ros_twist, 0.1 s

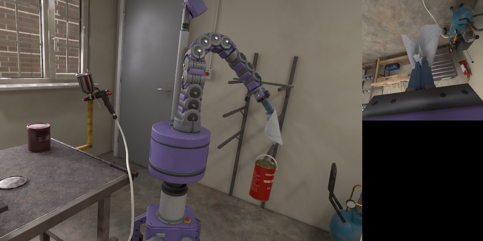R 495 -33 1130, 52 -41 -75, 63 78 1, 4. Base. Camera -172 -1298 1351, 12 96 -24, 99 -10 11

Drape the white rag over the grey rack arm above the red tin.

twist: {linear: {x: 0.094, y: 0.069, z: -0.042}, angular: {x: 0.04, y: -0.09, z: 0.66}}
gripper: {position: 0.000}
cmd_vel: {linear: {x: 0.000, y: 0.000}, angular: {z: 0.00}}
